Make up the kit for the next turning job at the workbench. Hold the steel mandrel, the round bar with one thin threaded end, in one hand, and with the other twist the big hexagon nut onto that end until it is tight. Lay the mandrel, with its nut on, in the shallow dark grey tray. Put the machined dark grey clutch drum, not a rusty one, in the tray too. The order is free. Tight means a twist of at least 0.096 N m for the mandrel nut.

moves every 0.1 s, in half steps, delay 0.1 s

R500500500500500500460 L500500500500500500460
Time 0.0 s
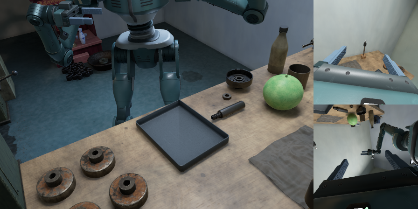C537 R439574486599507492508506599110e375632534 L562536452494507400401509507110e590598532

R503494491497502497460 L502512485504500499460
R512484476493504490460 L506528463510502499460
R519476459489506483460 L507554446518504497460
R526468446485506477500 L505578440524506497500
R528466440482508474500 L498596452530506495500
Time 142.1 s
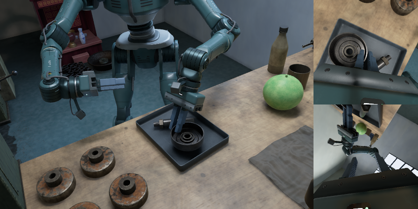C537 R462611432597511521477568570052e392595493 L497640406467588466429501571016e551601490

hold
hold
L500496500
L503472503
L506444507500500500525
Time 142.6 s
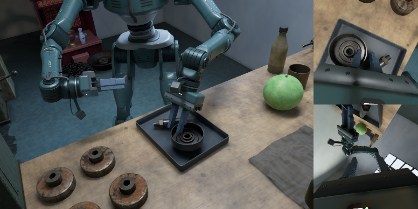C537 R462611432597511521477568570052e392595493 L497638406468588466429501571025e552600490

L512420511
L516406518
L522402525
L524408526
L521428521
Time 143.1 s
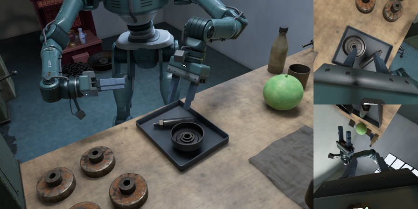C537 R462611432597511521477568570052e392595493 L502615411468588466429501570050e558592489

L515450514
L507476508
hold
hold
hold
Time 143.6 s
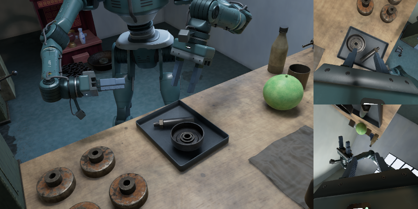C537 R462611432597511521477568570052e392595493 L504608413468588466429501571050e560589490

hold
hold
hold
hold
hold
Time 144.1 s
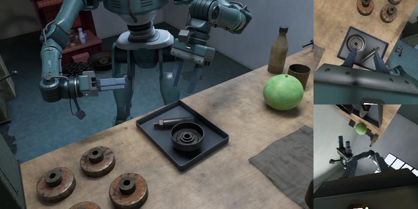C537 R462611432597511521477568570052e392595493 L504608413468588466429501571050e560589490

hold
hold
hold
hold
hold
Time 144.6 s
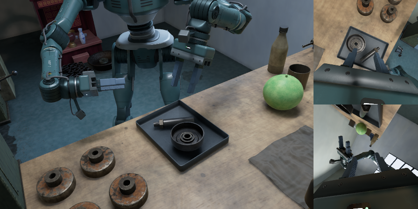C537 R462611432597511521477568570052e392595493 L504608413468588466429501571050e560589490

done
